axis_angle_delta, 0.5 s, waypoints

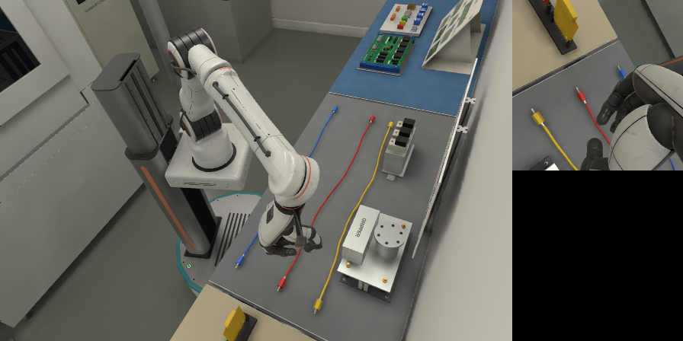R 446 -418 161, 45 9 -89, -89 -6 -46, 11, tips 24 43 154, 25 90 156, 9 62 105, -14 57 94, -30 55 85. Base. Camera 544 -840 977, -25 62 -74, 97 19 -16

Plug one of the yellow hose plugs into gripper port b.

position: 3.3 -5.1 -3.7; rotation: -0.36 0.78 -0.51 24.6; gripper: 1.1; thumb: 0.0 0.0 0.0; index: 0.0 0.0 0.0; middle: 0.0 0.0 0.1; ring: 0.0 0.0 0.0; little: 0.0 0.0 -0.1
base: 0.0 0.0 0.0
